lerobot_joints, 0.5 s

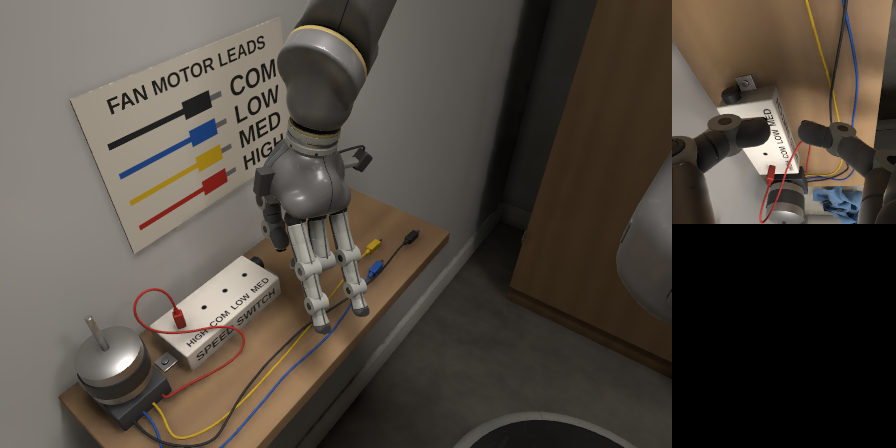R joints -12 36 12 122 -6 14 -145, 511 227 939, 15 18 -97, -96 26 -9, 23, tips 0 -24 158, 30 123 159, 0 22 160, -30 125 157. Torso joints 871. Camera 146 535 1399, 51 -57 -65, -76 -65 -3
{"j1.pos": -12.3, "j2.pos": 35.5, "j3.pos": 12.4, "j4.pos": 121.6, "j5.pos": -5.8, "j6.pos": 13.5, "j7.pos": -144.7, "grip.pos": 15, "thumb_x.pos": 0.0, "thumb_y.pos": -24.1, "thumb_z.pos": 157.8, "index_x.pos": 30.3, "index_y.pos": 122.7, "index_z.pos": 158.9, "middle_x.pos": 0.0, "middle_y.pos": 22.3, "middle_z.pos": 160.0, "ring_x.pos": -30.3, "ring_y.pos": 124.7, "ring_z.pos": 157.0, "t1.pos": 871.5}

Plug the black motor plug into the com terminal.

{"j1.pos": -30.9, "j2.pos": 34.4, "j3.pos": -8.0, "j4.pos": 122.5, "j5.pos": -21.8, "j6.pos": 29.5, "j7.pos": -141.7, "grip.pos": 15, "thumb_x.pos": 0.0, "thumb_y.pos": -23.9, "thumb_z.pos": 157.8, "index_x.pos": 30.3, "index_y.pos": 124.8, "index_z.pos": 156.8, "middle_x.pos": 0.0, "middle_y.pos": 22.2, "middle_z.pos": 160.0, "ring_x.pos": -30.3, "ring_y.pos": 125.3, "ring_z.pos": 156.2, "t1.pos": 870.7}
